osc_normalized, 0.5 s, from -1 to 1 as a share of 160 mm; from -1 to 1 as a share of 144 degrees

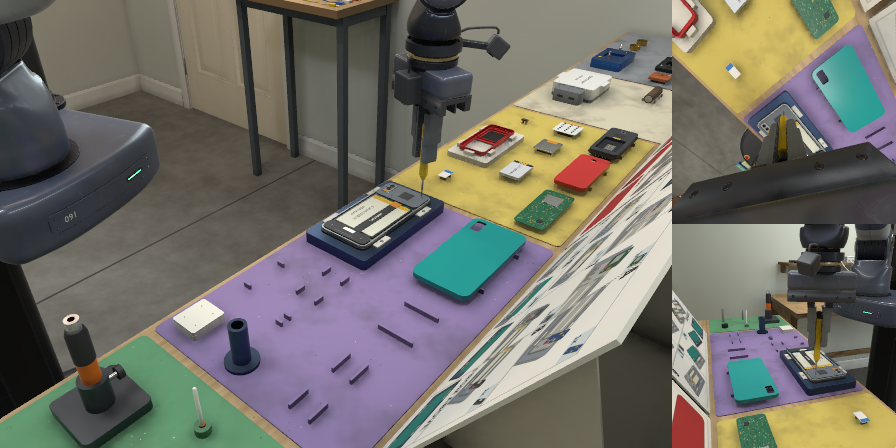R 549 243 100, 0 -1 -100, 76 -65 0, 11. Base. Camera 713 -456 449, -33 77 -55, 92 38 -1

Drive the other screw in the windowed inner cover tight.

[0.019, -0.005, 0.002, 0.002, 0.002, 0.432, 1.00, 0.000, 0.000, 0.000]
